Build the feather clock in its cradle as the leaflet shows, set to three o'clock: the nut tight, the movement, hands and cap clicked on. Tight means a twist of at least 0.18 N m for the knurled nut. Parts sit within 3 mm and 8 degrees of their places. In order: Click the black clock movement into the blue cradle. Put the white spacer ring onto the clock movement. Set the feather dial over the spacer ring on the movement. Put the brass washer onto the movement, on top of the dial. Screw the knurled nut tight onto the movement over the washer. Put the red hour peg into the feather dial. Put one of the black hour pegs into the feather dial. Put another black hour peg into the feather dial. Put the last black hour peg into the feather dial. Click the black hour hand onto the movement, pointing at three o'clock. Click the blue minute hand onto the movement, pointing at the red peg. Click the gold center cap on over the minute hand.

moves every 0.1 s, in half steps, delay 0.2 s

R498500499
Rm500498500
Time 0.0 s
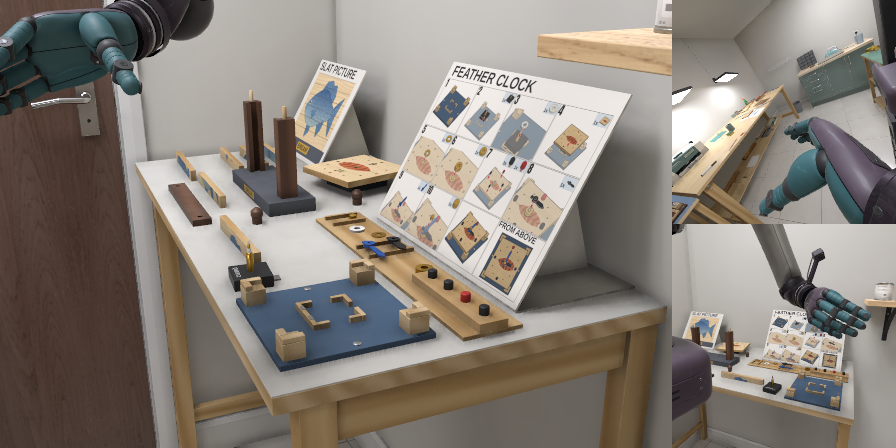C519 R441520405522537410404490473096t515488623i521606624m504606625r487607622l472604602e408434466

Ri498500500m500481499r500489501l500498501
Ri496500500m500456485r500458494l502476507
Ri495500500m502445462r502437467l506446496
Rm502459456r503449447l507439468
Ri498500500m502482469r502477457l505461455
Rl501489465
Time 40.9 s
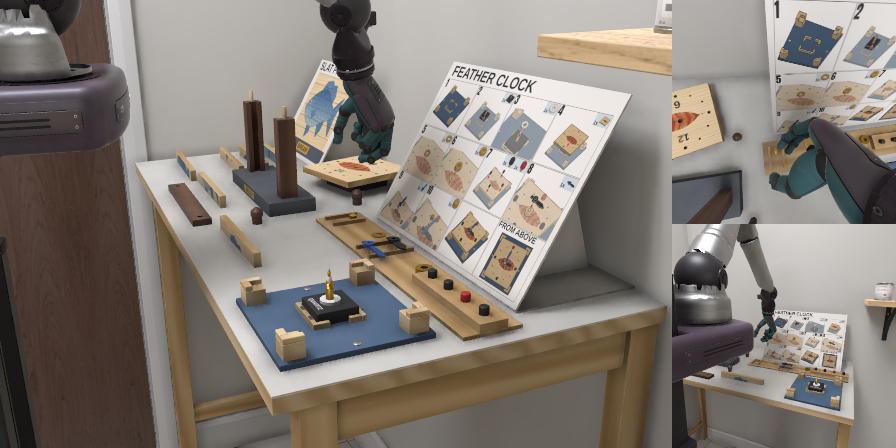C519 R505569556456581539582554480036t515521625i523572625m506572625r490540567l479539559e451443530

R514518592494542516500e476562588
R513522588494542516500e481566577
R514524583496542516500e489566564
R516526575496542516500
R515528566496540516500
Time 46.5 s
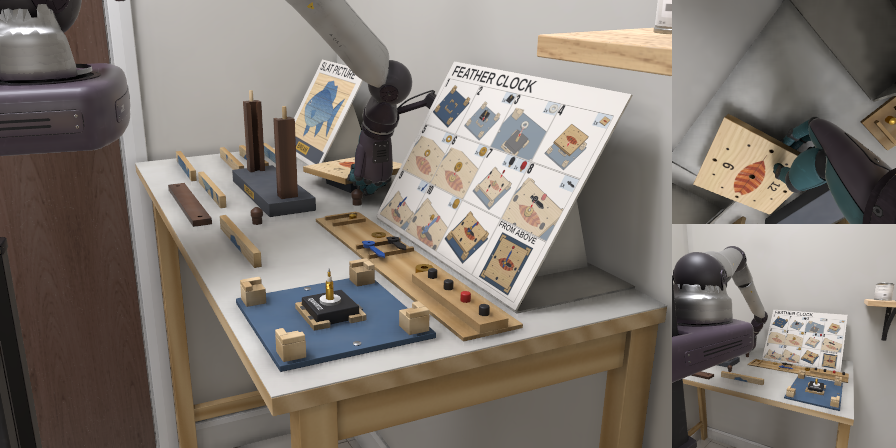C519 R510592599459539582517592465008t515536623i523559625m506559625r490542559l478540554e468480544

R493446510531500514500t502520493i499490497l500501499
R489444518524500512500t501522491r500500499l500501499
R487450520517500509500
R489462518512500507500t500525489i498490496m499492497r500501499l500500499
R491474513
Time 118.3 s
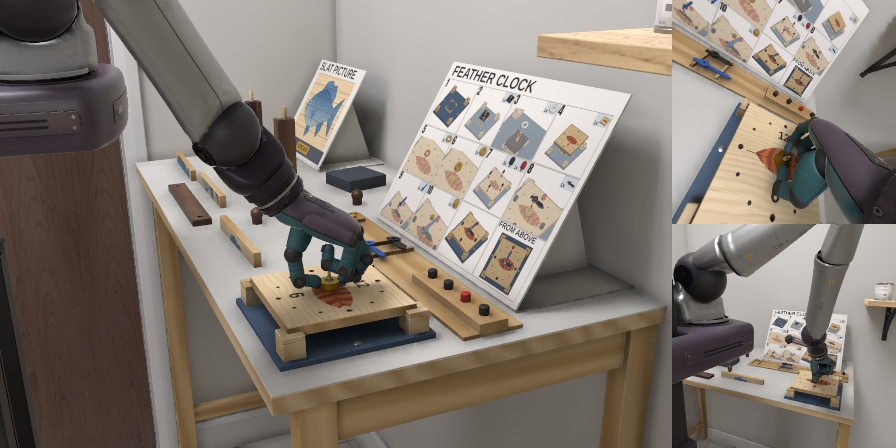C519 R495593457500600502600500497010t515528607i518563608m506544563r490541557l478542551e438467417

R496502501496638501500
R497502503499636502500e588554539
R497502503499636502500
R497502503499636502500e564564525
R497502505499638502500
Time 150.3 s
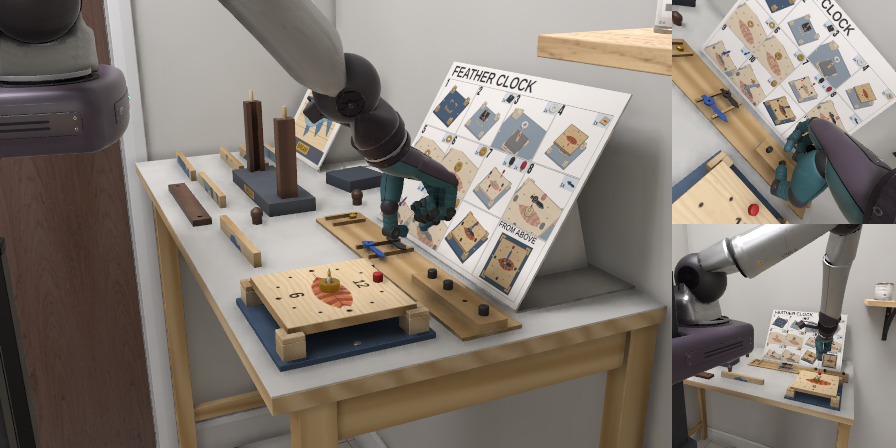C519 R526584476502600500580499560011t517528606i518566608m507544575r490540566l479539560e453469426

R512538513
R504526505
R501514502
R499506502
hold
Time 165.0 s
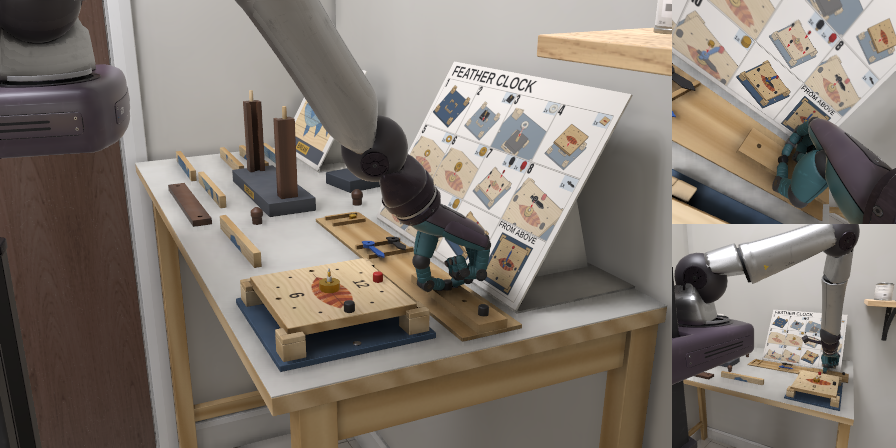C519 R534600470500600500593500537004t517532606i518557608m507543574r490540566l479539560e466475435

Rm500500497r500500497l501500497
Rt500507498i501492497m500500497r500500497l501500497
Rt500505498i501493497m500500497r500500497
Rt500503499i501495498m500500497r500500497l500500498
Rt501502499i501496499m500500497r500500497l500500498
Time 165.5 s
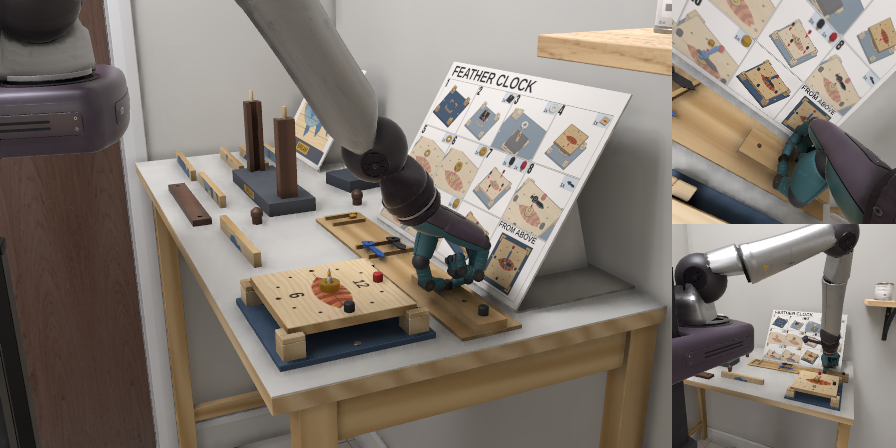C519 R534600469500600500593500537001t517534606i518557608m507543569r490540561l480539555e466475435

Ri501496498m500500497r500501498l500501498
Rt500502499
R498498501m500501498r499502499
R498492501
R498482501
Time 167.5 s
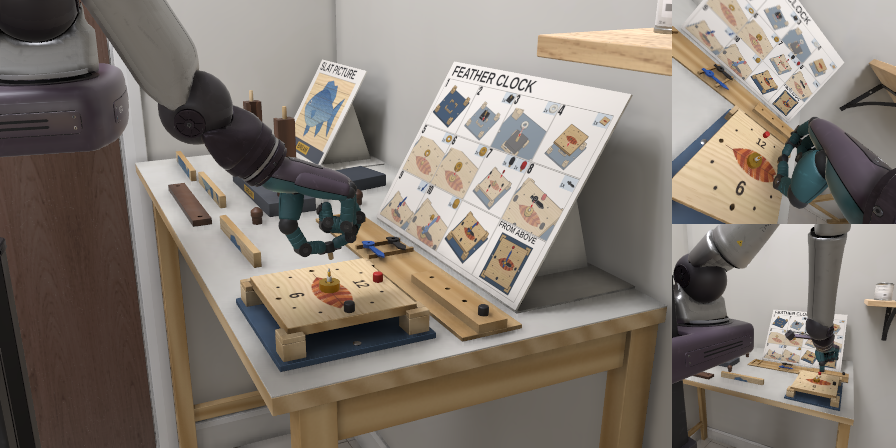C519 R492581451516599497592487537002t517534606i518557608m507545563r490543556l478541551e422457418

R448542501504500522500t500502499i500496498m500499501
R468532503503500516500i500496498r500500501l501500501
R482522503501500510500m500499502
R492512502
Rr500500501l500500501
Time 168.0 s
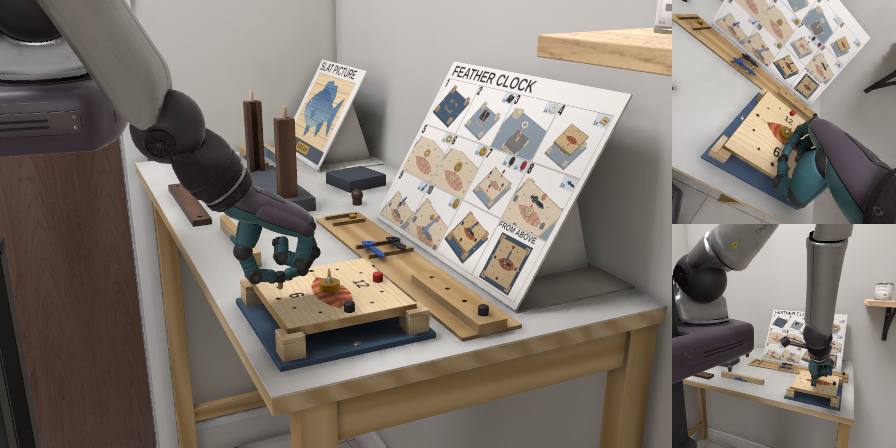C519 R481589451501600500593499537002t518534606i518557608m507544564r490542557l479541552e420460415

R500502500
hold
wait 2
R499504502
R499506502
R499508502
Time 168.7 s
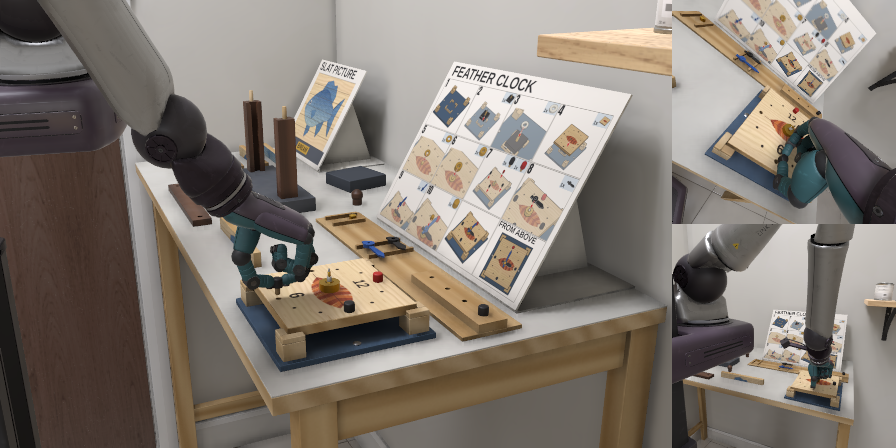C519 R481590451500600500593500537002t518534606i518557608m507544565r490542558l478541553e421461415

R499508502
R499508502
R499508502
R500506500
hold
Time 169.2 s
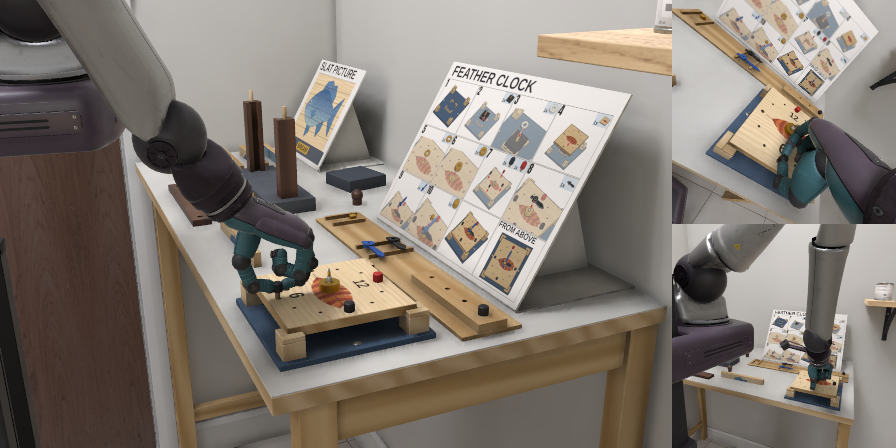C519 R480592451500600500593500537002t518534606i518557608m507544565r490542558l478541553e423462414

hold
R499500502
hold
hold
hold
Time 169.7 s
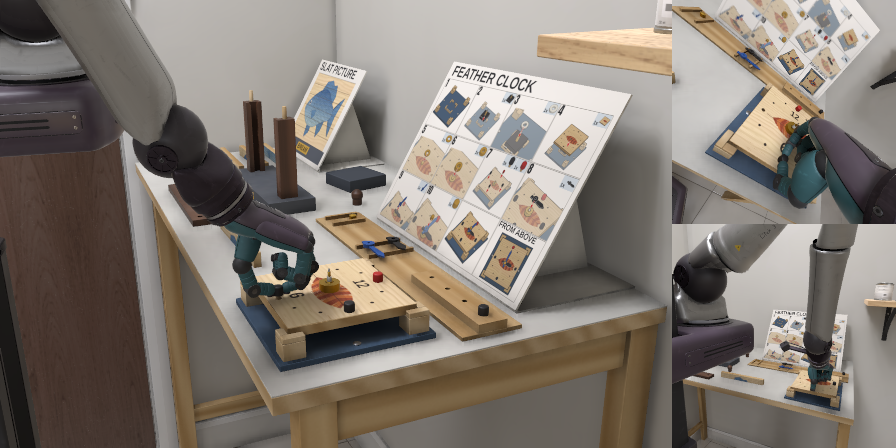C519 R481592451500600500593500537002t518534606i518557608m507544565r490542558l478541553e423463414

R498504501
R498506501
R498508501
R499506502
hold
hold
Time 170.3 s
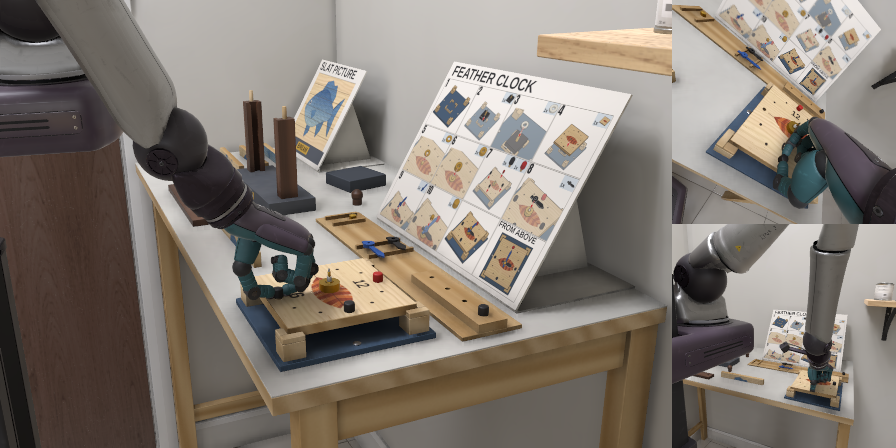C519 R480594451500600500593500537002t518534606i518557608m507544565r490542558l478541553e424464414

hold
Rt500501499i501497498
Ri500499500
Rt500499500i500501500
Rt500496501i499503500
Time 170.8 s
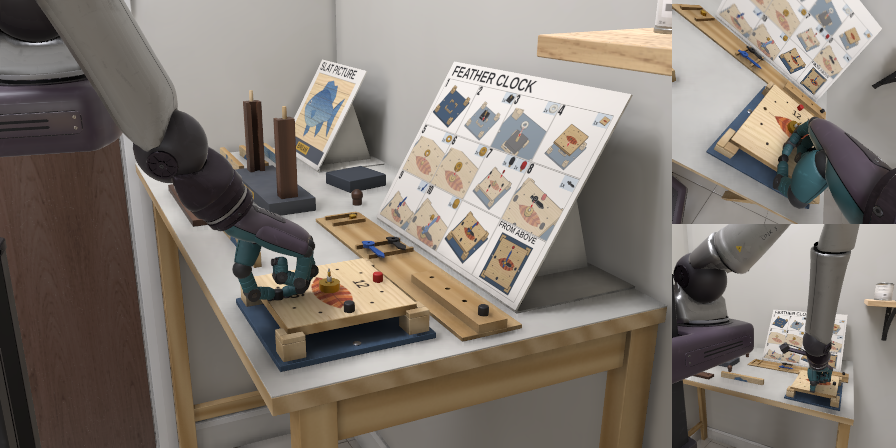C519 R480594451500600500593500537002t517534606i519557608m507544565r490542558l478541553e424464414

Rt500494501i499505499
R500500500t500491501i499510499m500499504r500498503l501498502
Rt500496500i499507500m500500506r500499505l500499504
Rt500499499m500500506
Rt500502499m500500505r500500503l500500503
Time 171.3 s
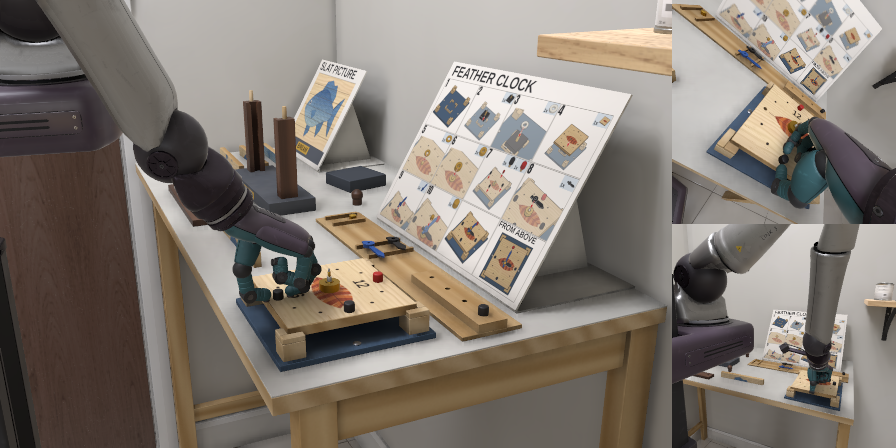C519 R481594451500600500593500537013t517526607i517565608m507543567r490541559l479540554e424464414

Ri500499500m500500504r500500502
Rr500500502l500500502
Rr500500502l500500502
hold
Rr500499501
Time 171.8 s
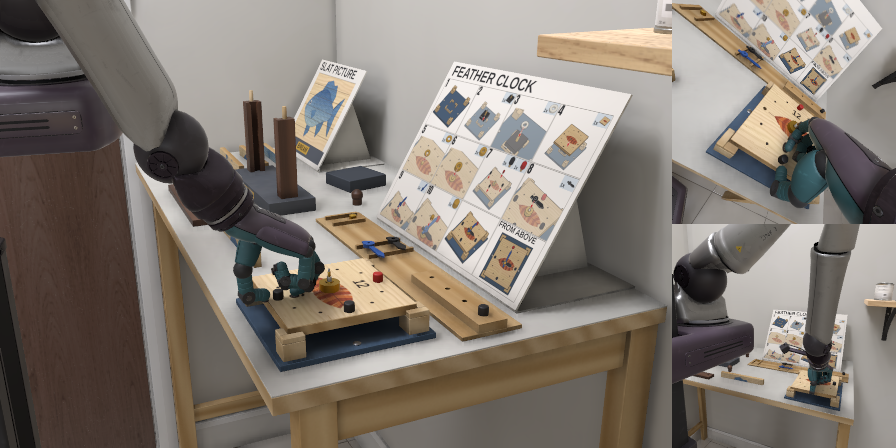C519 R481594451500600500593500537013t517527606i517566608m507544574r490541565l478540559e424464414

Rr500499501l501499501
R499492502
R499482502
R498470501
R498464501
R507456502498500494500t500501500i500499500
R521450502495500483500
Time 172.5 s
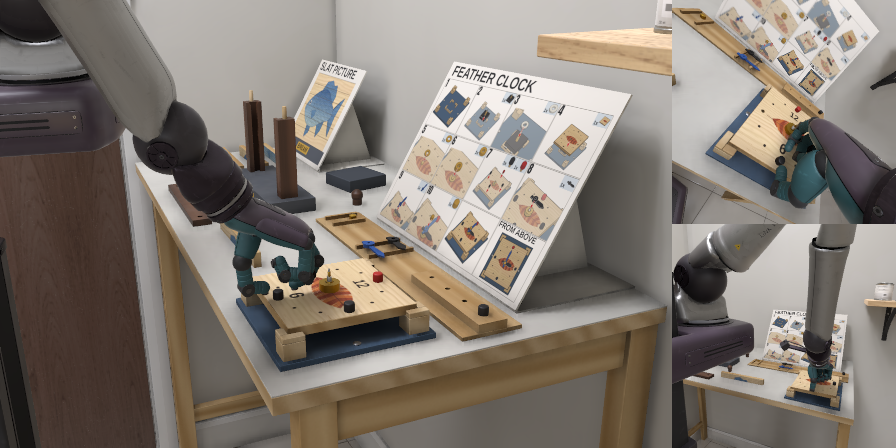C519 R481590451500600500593500537013t517527606i517566608m507544574r490540566l479539560e421461415

R545450504490500472500
R570462503487500464500
R590476503488500466500
R604488501490500472500
R611496501492500479500
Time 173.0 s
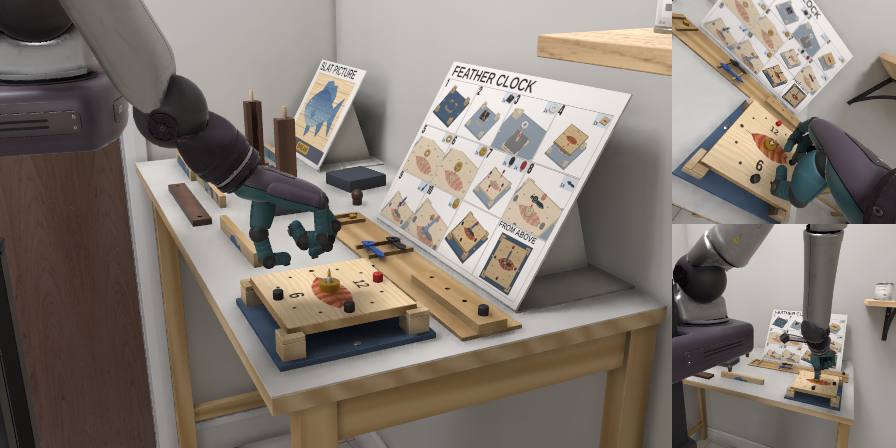C519 R492581451519598493592485537011t517528606i517565608m507544574r490540566l479539560e425456419

R613502500494500487500
R615504500498500494500
R615508500501500502500
R616510499503500510500
R616516499508500519500
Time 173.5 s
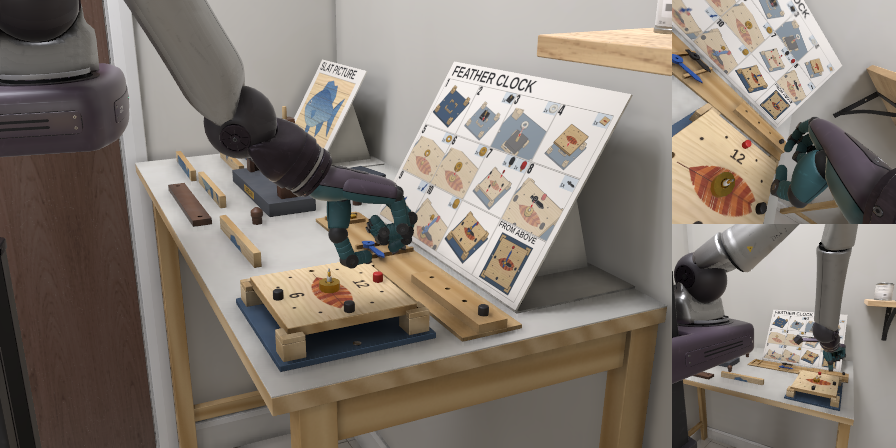C519 R517581450527596490590479538011t517528606i517565608m507544574r490540566l479539560e440461421

R608520499509500524500
R595526497511500530500
R574528497510500528500
R552530499509500524500
R529528500506500519500
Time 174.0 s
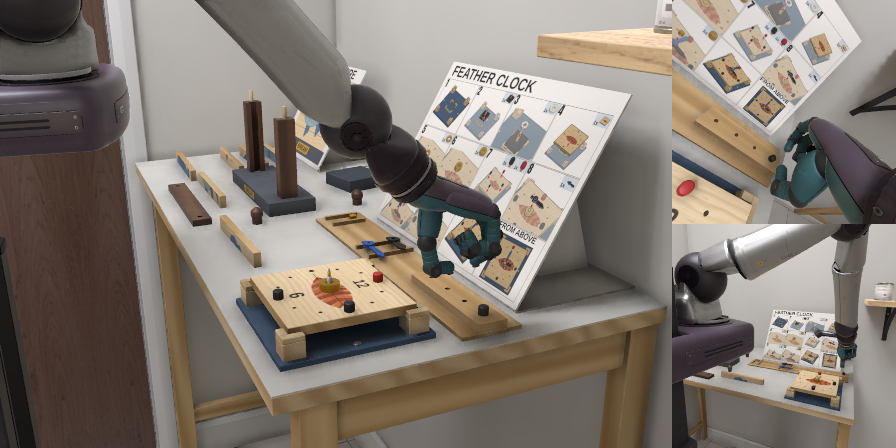C519 R539587450509600497592493538011t517528606i517565608m507544574r490540566l479539560e450474421

R515522500503500512500
R504514501
R500508500
hold
hold
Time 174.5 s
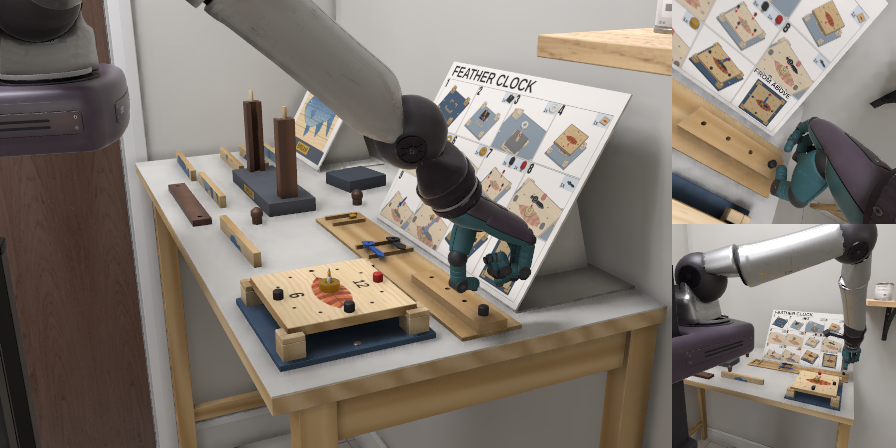C519 R542592450500600500593500537011t517528606i517565608m507544574r490540566l479539560e454482421

hold
R496516501
R496532501
R496538501
R497530503
R497520503
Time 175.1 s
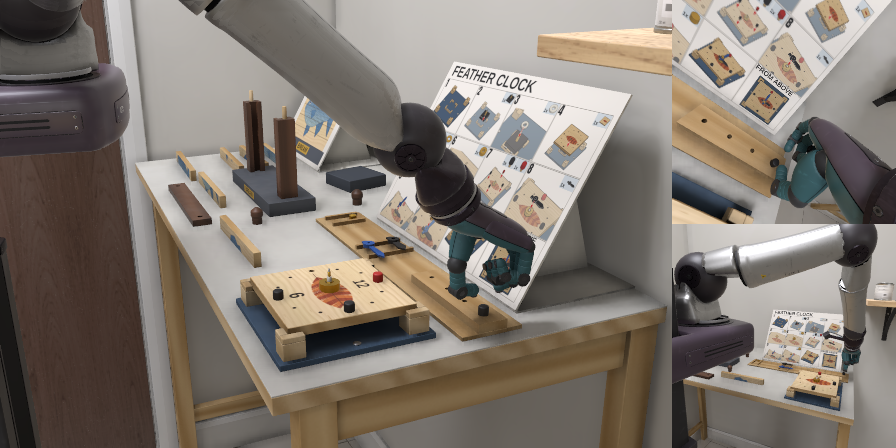C519 R542595450500600500593500537011t517528606i517565608m507544574r490540566l479539560e455485420

R497514503
R498510501
hold
hold
hold
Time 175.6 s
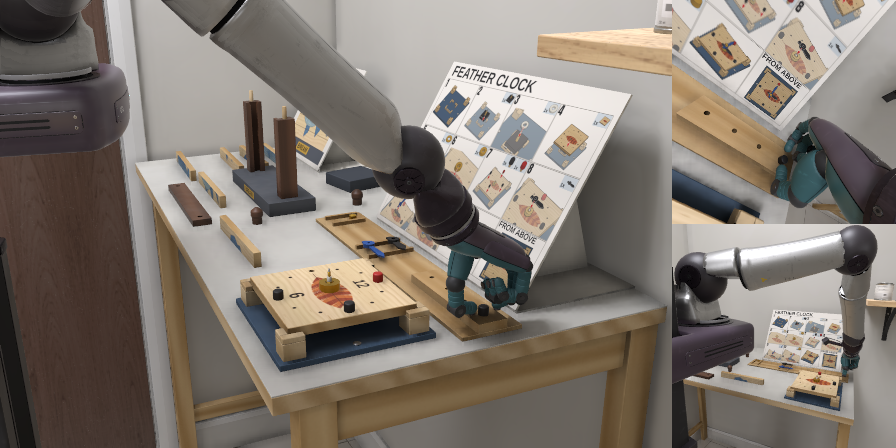C519 R542600450500600500593500537011t517528606i517565608m507544574r490540566l479539560e455488420

Rt500504500i501495500
hold
Rt500504500i501495500
Ri500495500
Rt500502500i500495500
Rt500502500i500495500
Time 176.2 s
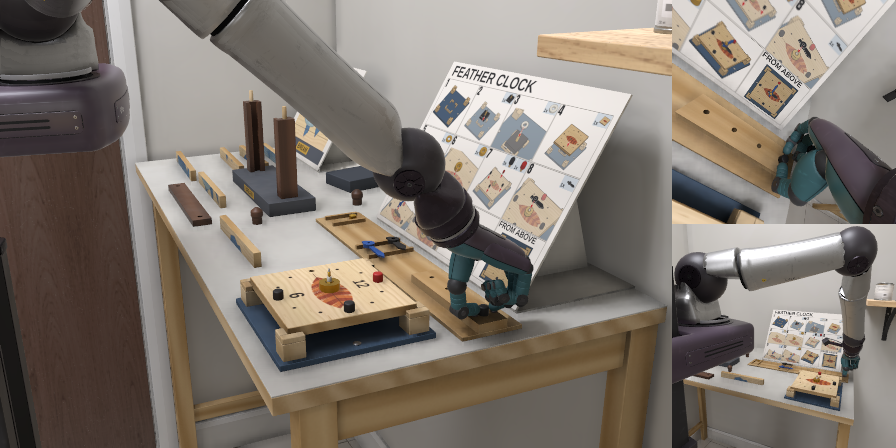C519 R542600450500600500593500537005t517532606i518560608m507544574r490540566l479539560e455488420

Rt500500499i500498499
Rt501503498i501496497m500500498r500500498l500500498
Rt501506496i501494495m500500497r500500497l501500497
Rt501507497m500500497
Rt500507497i501492496m500500497r500500497l501501497
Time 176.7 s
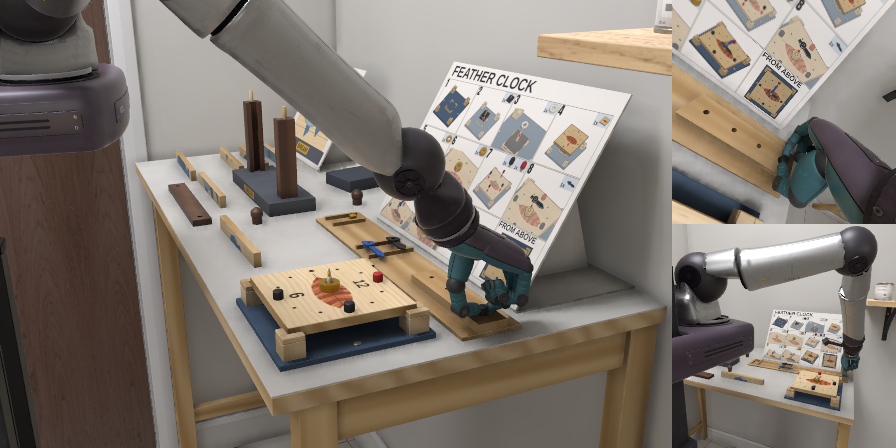C519 R542600450500600500593500537002t518533606i519557608m507544573r490540565l479539559e456488420

Rm500500497r500500497
Rm500500497l500500498
Rm500500497r500500497l500500498
hold
Ri502492496m500500497r500501497l500501498
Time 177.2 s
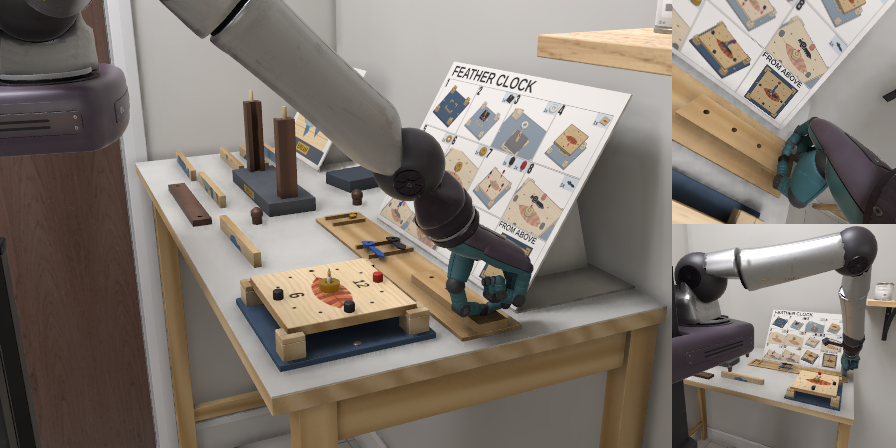C519 R542600450500600500593500537001t518534606i518557608m507544567r490540560l479540554e455488420

hold
R498494501m500500497l500501498
R498488501m500501498r499501498
R499480502
R497474503
R484464509498500494500t501507497m500500499r500502499l500501499
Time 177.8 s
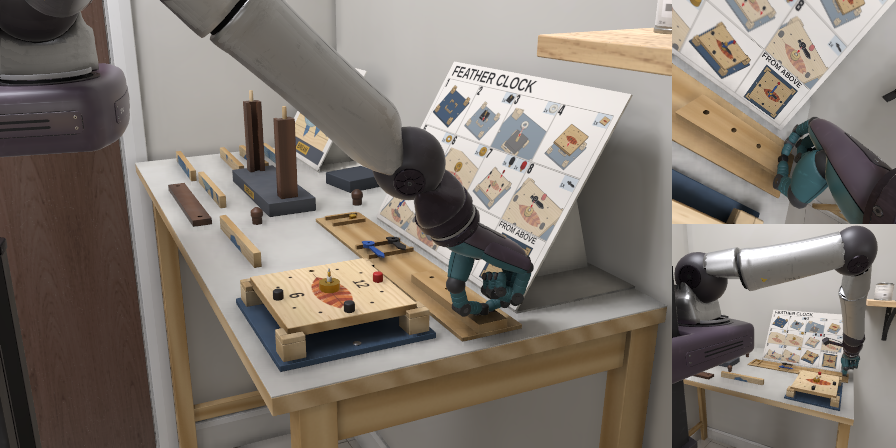C519 R542599450500600500593500537002t517534606i520557608m507545563r490541557l478541552e455487420

R463450521497500482500
R435440534496500472500
R415440546495502468500
R404448549495502470500
R401458552497500476500
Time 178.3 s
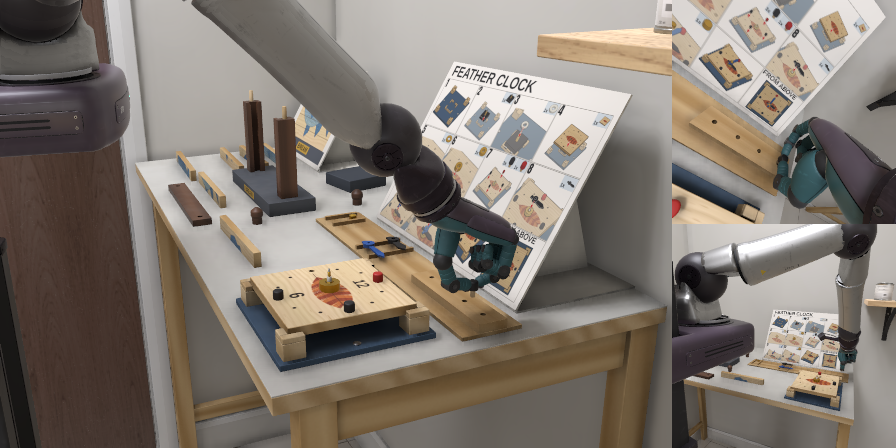C519 R536590454511599498592491537002t518534606i520557608m507545562r490543556l478542551e451472423

R398468549497500484500
R395476547500500494500
R394486544501500504500
R393498542502500514500
R396510537502498522500
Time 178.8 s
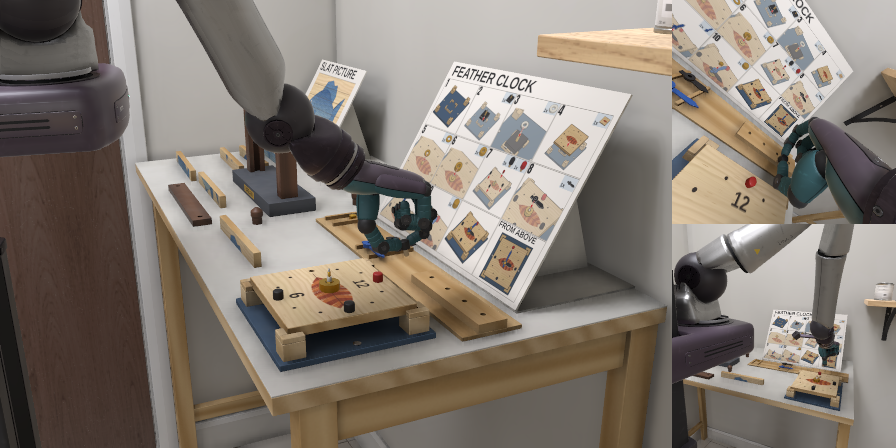C519 R516582464525597496590479537002t518534606i520557608m507545562r490543556l478542551e447458429

R403522533504498528500
R416530525505498530500
R434532517505500526500
R453530512504500520500
R473524508502500514500
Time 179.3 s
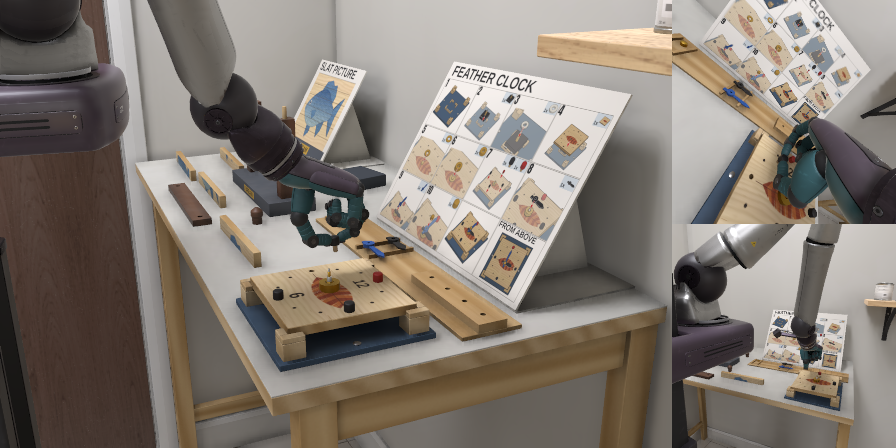C519 R495585471508600499592493537002t518534606i520557608m507545562r490543556l478542551e447454431

R487516504
hold
hold
R498500501
hold
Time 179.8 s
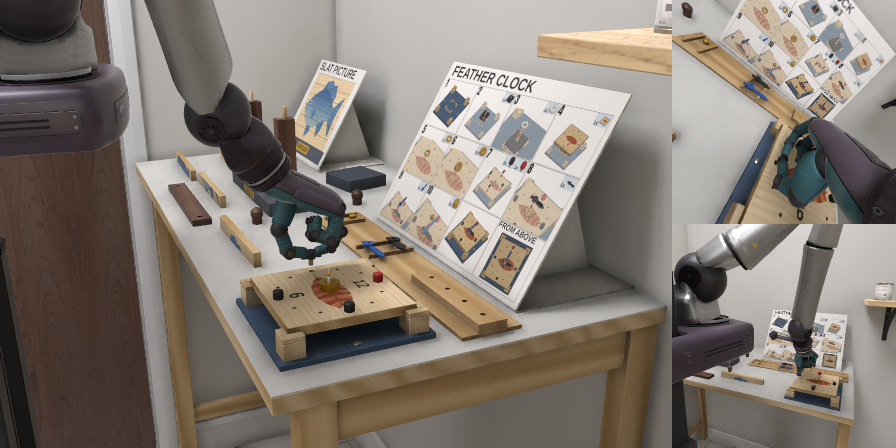C519 R490589472500600500593500537002t518534606i520557608m507545562r490543556l478542551e449456431

hold
R500504500
R500508500
R498510501
R498508501
R498508501
R498508501
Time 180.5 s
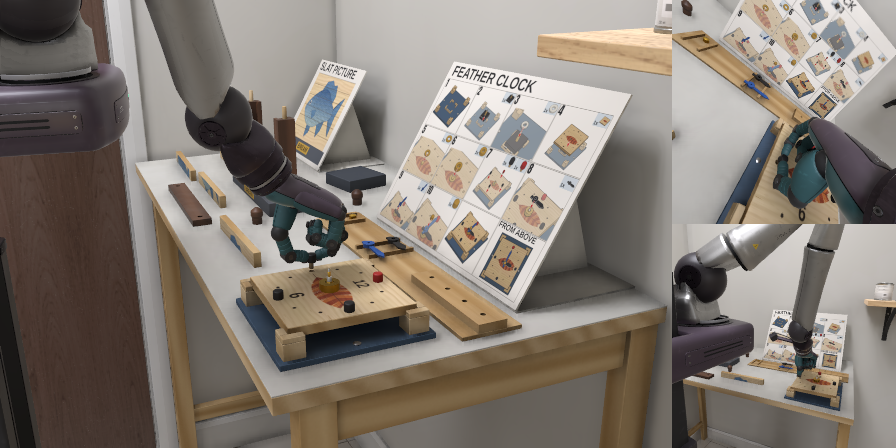C519 R490591472500600500593500537002t518534606i520557608m507545562r490543556l478542551e450458431

R498506501t502507497
hold
hold
hold
R498504501
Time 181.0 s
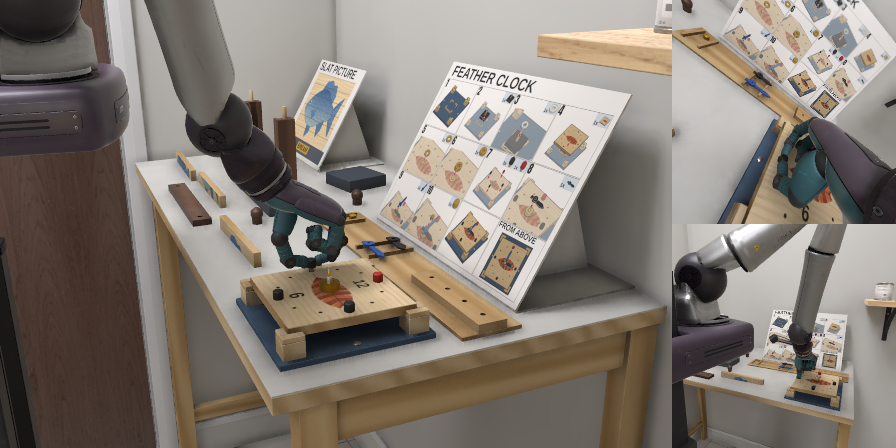C519 R490592472500600500593500537002t518534606i520557608m507545562r490543556l478542551e451459431

R498508501
R498508501
R498506501
hold
hold
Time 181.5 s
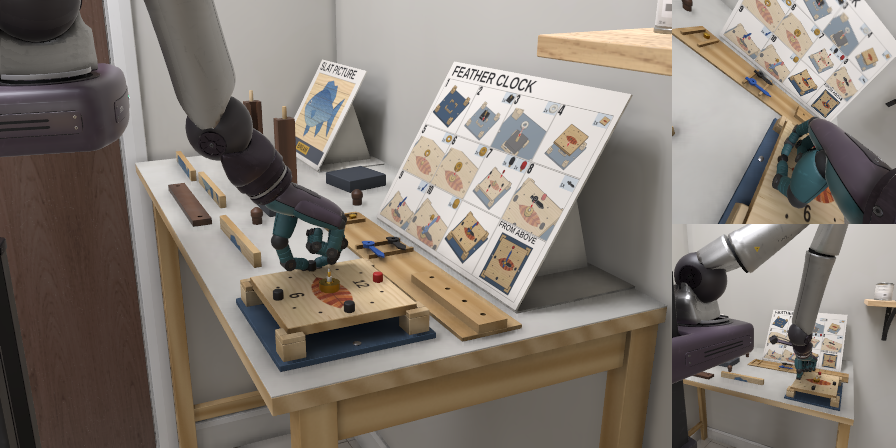C519 R490593472500600500593500537002t518534606i520557608m507545562r490543556l478542551e452460430

hold
Rt501505498i500494497
Rt500502499i500498499
Rt500499500i500501500
Rt500497500i500503500
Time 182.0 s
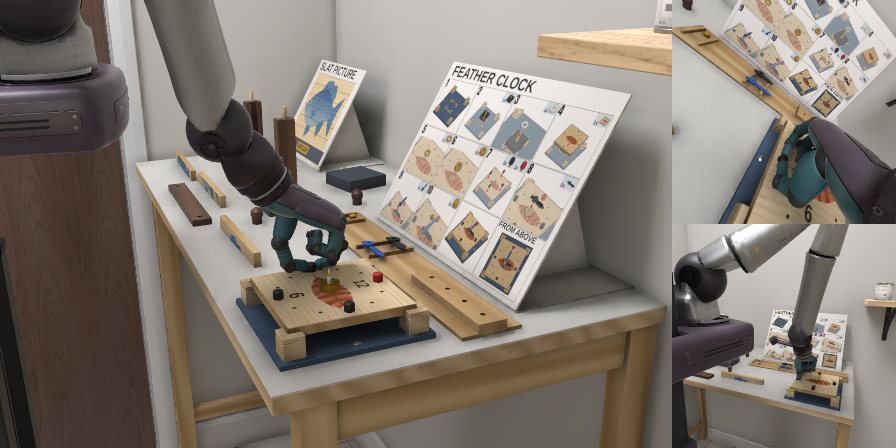C519 R490594472500600500593500537002t519534606i519557608m507545562r490543556l478542551e452460430

Rt500494500i500505500
Rt499491500i499510499m500499505r500498504l500498504
Rt499496500i499508499m500499506r500499504l500499503
Ri499504499m499500506r500498507l501498506
Ri499500500m499500506l501500503
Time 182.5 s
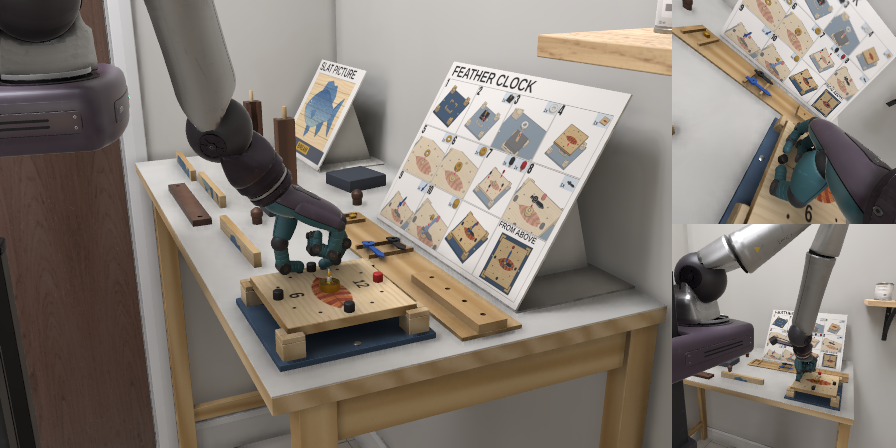C519 R490594472500600500593500537014t518526606i518567608m507544566r490541559l478540553e452460430

Rm500500506r500500504l500500503
Rr500500502l500500502
Rm500500502r500500502
hold
Rr500500502l500500501
hold
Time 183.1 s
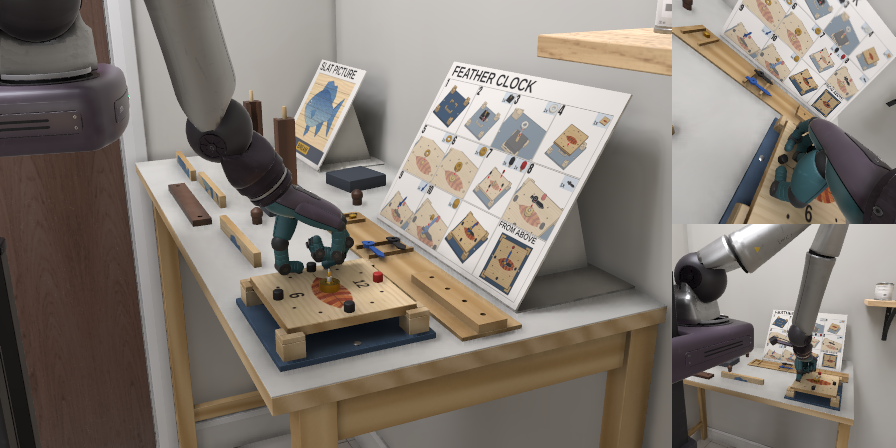C519 R490594472500600500593500537013t518527606i517567608m506544574r490541566l478540559e452460430

R498492501
R498482501l501499501
R498470501
R498462501
R503454510500498494500i500501500
R511448524501494481500
R524450545501492468500
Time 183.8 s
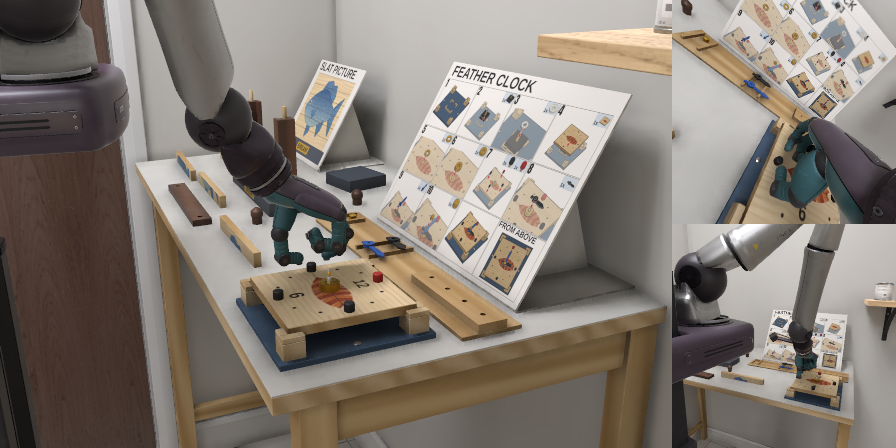C519 R490588473501600500593499538013t518527606i517567608m506544574r490541566l479539560e448455432

R537462568502490464500
R549478588501488466500
R558492600500488473500
R563502602499488484500
R566508604498490492500
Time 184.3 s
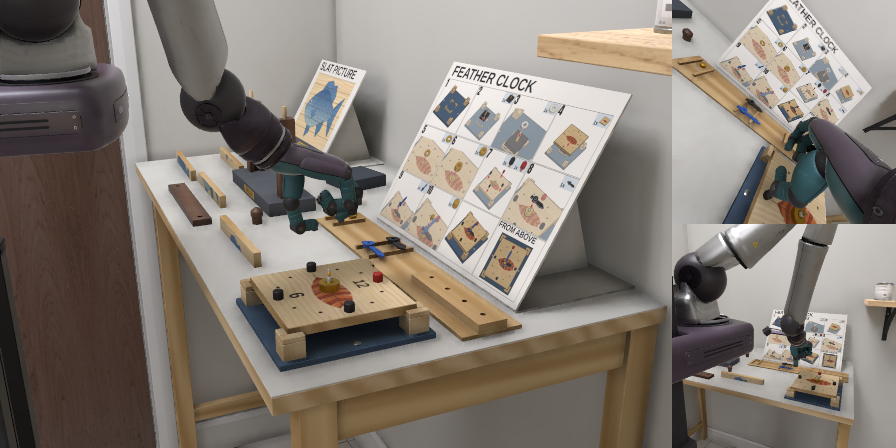C519 R498581485521598501588480544014t518527606i517568608m506544574r490541566l479539560e454456436

R563512600497490505500e580498610
R562518597496490514500e574476653
R559520589496490522500e559468666
R555526580495490526500e543482640
R544528566496492528500e530498595
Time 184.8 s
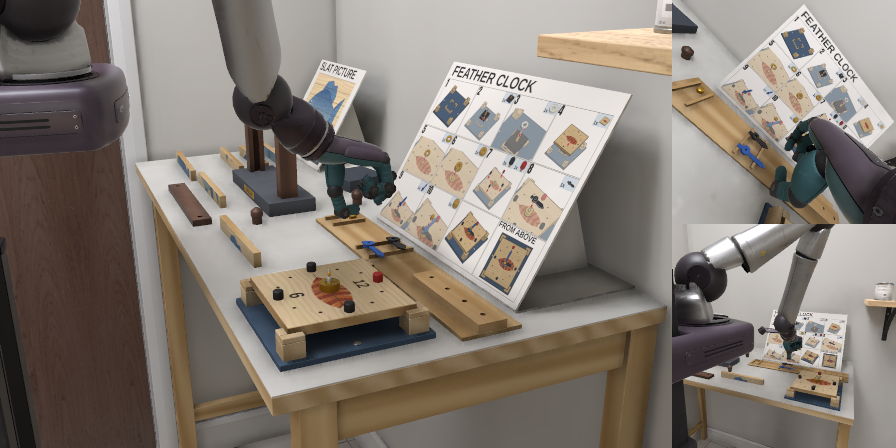C519 R512584506521598501584481551014t518527606i517568608m506544574r490541566l479539560e471456461

R532532545497494526500e525518551
R521532527498494521500e521526523
R510526514500496515500
R504518505
R500510500
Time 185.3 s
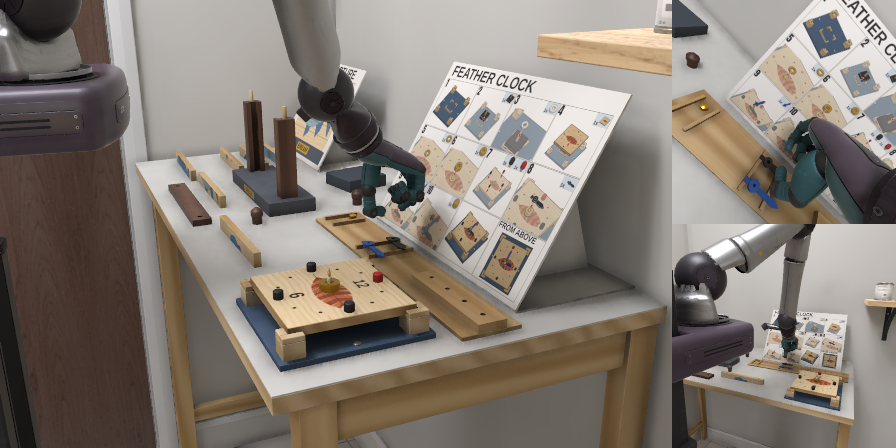C519 R520590518502600500583498556014t518527606i517568608m506544574r490541566l479539560e477458473

hold
R500502500
hold
hold
R498498499
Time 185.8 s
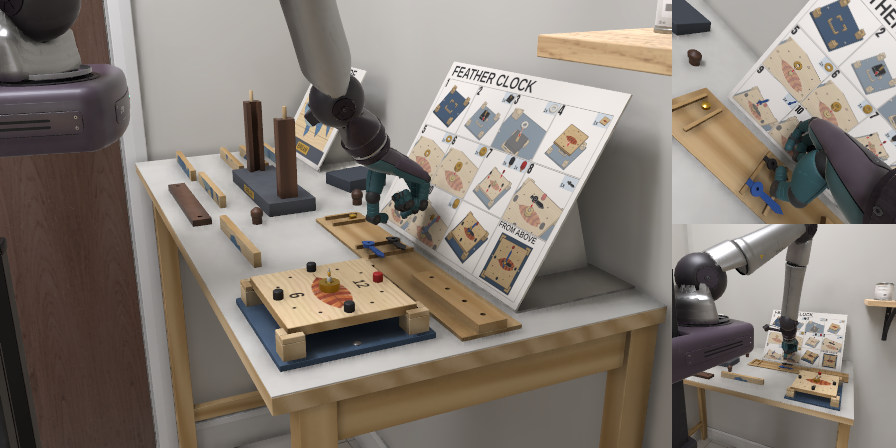C519 R520593518500600500583500556014t518527606i517568608m506544574r490541566l479539560e478460473

hold
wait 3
R499498496
hold
hold
hold
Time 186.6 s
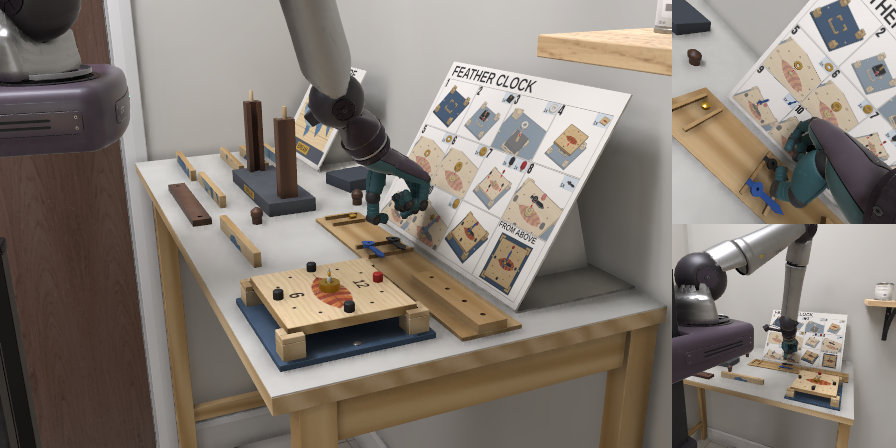C519 R520592518500600500583500556014t518527606i517568608m506544574r490541566l479539560e477460472

R498520501512494507500
R498538501522488512500
R501544496522490510500
R503532495
R500520500
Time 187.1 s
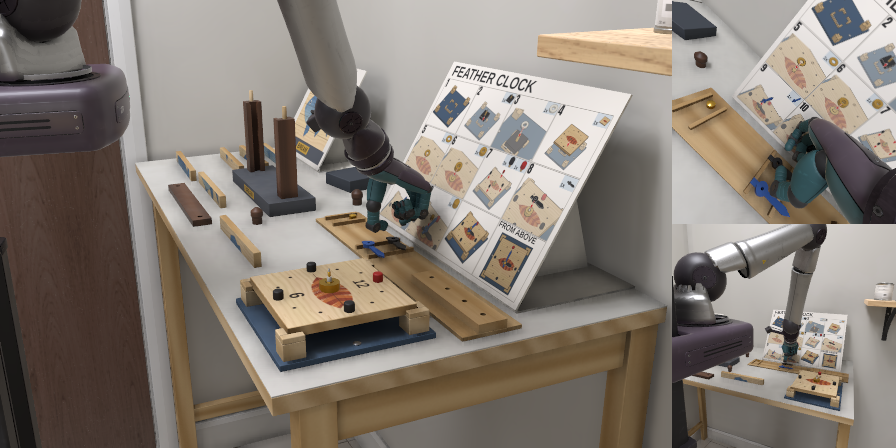C519 R520597518495599509580499560014t518527606i517568608m506544574r490541566l479539560e478470458

R499514502
R498508501
R498504499
R498502499
hold
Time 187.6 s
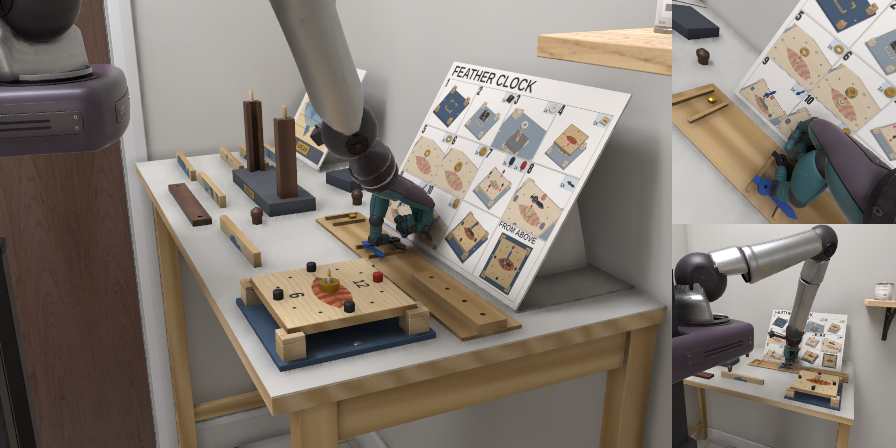C519 R520601518495599511580498560014t518527606i517568608m506544574r490541566l479539560e479475455

Rt500505500i501495500
hold
Ri500495500
Ri500495500
Rt500501500i500495500
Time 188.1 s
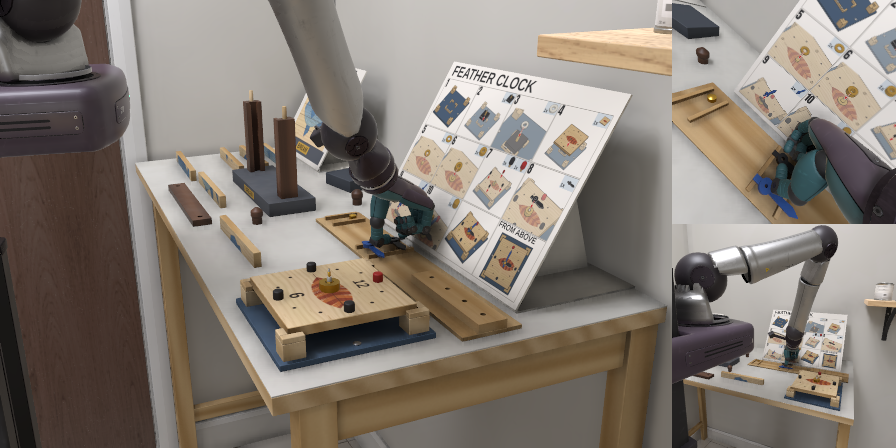C519 R520601518495599511580498560007t518531606i518563608m506544574r490541566l479539560e479475455

Rt500501500i501495500
Rt500499499i500499499
Rt500502498i500498498m500500498r500500498l500501498
Ri500498498m500500497r500500497l501500497
Rt500504499i500497499m500500497
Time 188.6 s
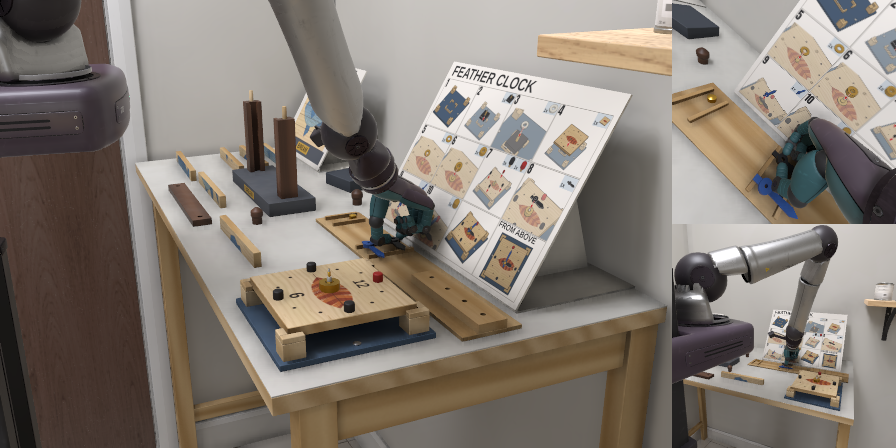C519 R520601518495599511580498560005t518531606i518559607m506544573r490541566l479539559e479475455

Ri501496499m500500497r500500497l500500497
Rm500500497r500500497
Rt500502499m500500497r500500497l500500498
Rm500500497r500500497l500501498
hold
